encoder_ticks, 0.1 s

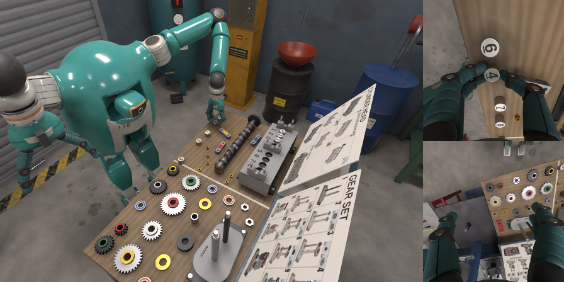R joints 125 85 -84 96 -62 107 131, 418 -319 1204, 0 0 -100, 0 100 0, 126, tips 0 -75 146, 12 74 147, -12 74 147. L joints 100 102 -122 136 -104 54 56, 273 370 848, 0 1 -100, 100 4 0, 20, tips 0 18 146, 12 -19 146, -12 -19 147. Torso joints 472. Base. Camera 901 -341 1629, -49 53 -70, 73 69 1
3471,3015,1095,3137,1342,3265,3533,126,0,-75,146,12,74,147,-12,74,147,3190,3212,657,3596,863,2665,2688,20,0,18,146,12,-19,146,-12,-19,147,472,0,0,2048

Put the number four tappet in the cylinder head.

3471,3015,1095,3137,1341,3265,3533,126,0,-75,146,12,74,147,-12,74,147,3216,3229,681,3594,910,2701,2658,5,0,10,142,12,-13,145,-12,-12,145,472,0,0,2048
